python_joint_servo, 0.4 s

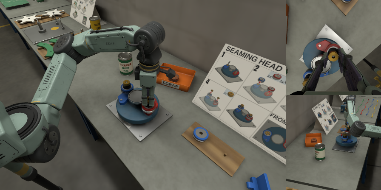R joints -44 105 64 113 -115 -107 157, 608 -109 149, 0 0 -100, -80 -60 0, 30. Torso joints 611. Base. Camera 300 -393 596, 49 50 -72, 70 -71 -2
arm.servo_j([-0.765, 1.835, 1.119, 1.971, -2.006, -1.860, 2.735])
arm.gripper.move(0.030)
torso.move(0.611)
base.move(0.000, 0.000, 0.000)

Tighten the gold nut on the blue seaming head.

arm.servo_j([-0.771, 1.846, 1.126, 1.972, -2.012, -1.847, 2.649])
arm.gripper.move(0.040)
